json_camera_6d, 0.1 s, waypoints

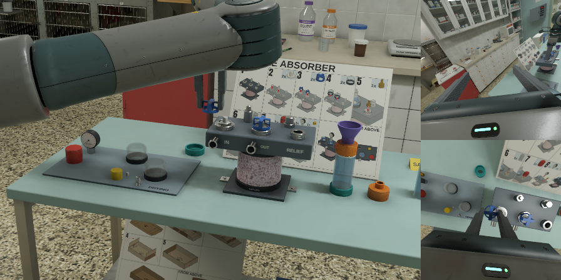R 1 -89 1211, 1 85 52, 98 10 -18, 39. L -521 -379 1264, 80 1 60, 52 48 -71, 128. Base. Camera 575, 3 -93 -37
{"right": {"position": [0.001, -0.089, 1.211], "rotation": [0.206, -0.513, 0.834, 0.979, 0.103, -0.178], "gripper": 0.039}, "left": {"position": [-0.521, -0.379, 1.264], "rotation": [0.292, -0.876, -0.384, 0.519, 0.483, -0.705], "gripper": 0.128}, "base": [0.000, 0.000, 0.000]}

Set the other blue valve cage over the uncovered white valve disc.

{"right": {"position": [0.034, -0.082, 1.199], "rotation": [0.226, -0.507, 0.832, 0.974, 0.108, -0.199], "gripper": 0.037}, "left": {"position": [-0.522, -0.379, 1.265], "rotation": [0.292, -0.876, -0.384, 0.520, 0.483, -0.705], "gripper": 0.128}, "base": [-0.001, 0.000, 0.000]}
